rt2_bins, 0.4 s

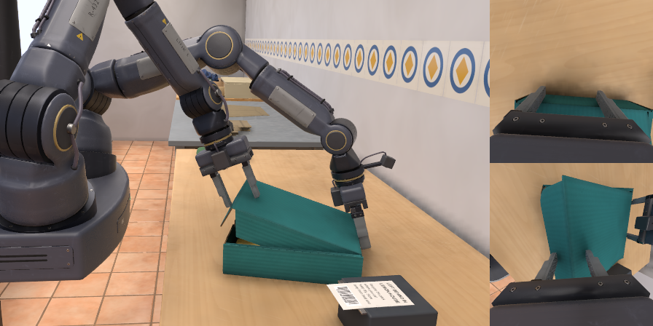R 415 40 131, 39 -11 -91, 88 -26 41, 55. L 681 2 55, 29 -9 -95, -29 -96 0, 100. Base. Camera 274 -937 458, 14 96 -25, 99 -14 3

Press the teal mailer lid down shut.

0 128 128 125 124 112 128 134 128 128 128 128 128 128 23 128 128 128
